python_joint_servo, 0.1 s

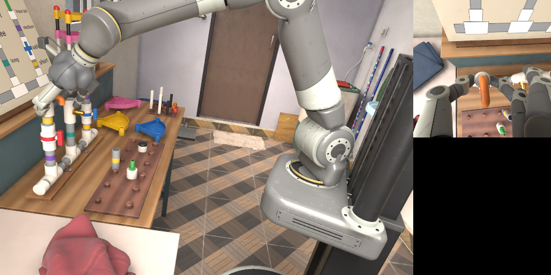R joints -36 26 -16 90 -9 35 90, 741 262 236, 56 11 -82, 23 -97 3, 26, tips 0 -26 174, 30 95 176, 0 23 177, -30 95 176. Torso joints 646. Base. Camera 122 792 544, 29 -86 -42, -91 -38 15
arm.servo_j([-0.631, 0.456, -0.287, 1.569, -0.161, 0.616, 1.578])
arm.gripper.move(0.026)
arm.move_thumb(0.000, -0.026, 0.174)
arm.move_index(0.030, 0.095, 0.176)
arm.move_middle(0.000, 0.023, 0.177)
arm.move_ring(-0.030, 0.095, 0.176)
torso.move(0.646)
base.move(0.000, 0.000, 0.000)

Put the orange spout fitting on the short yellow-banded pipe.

arm.servo_j([-0.630, 0.458, -0.286, 1.562, -0.162, 0.628, 1.572])
arm.gripper.move(0.028)
arm.move_thumb(0.000, -0.028, 0.174)
arm.move_middle(0.000, 0.024, 0.177)
